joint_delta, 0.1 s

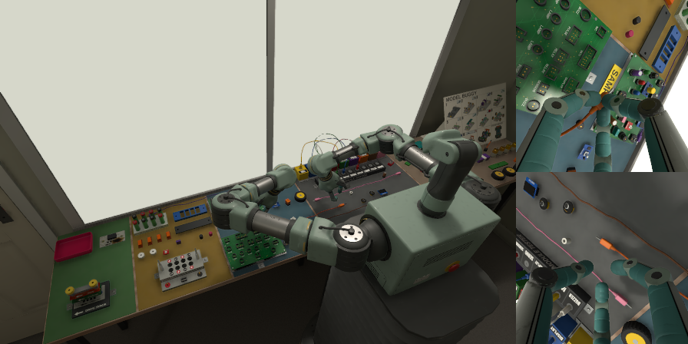R joints 88 3 -110 85 126 -119 33, 478 -60 88, 0 -46 -89, 0 89 -46, 26, tips 0 -21 147, 18 10 146, -18 11 146. L joints 85 49 -98 118 106 -128 0, 479 332 135, 21 45 -87, 36 79 50, 5, tips 0 9 144, 11 -4 145, -11 -4 145. Torso joints 430. Base. Camera -305 588 1099, 70 -25 -67, -35 -94 -2

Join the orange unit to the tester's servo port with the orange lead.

R490489484498496496507499t500500500i500500500m500500500 L500500500500500500500498t501500500i479502488m520502489 B500500500
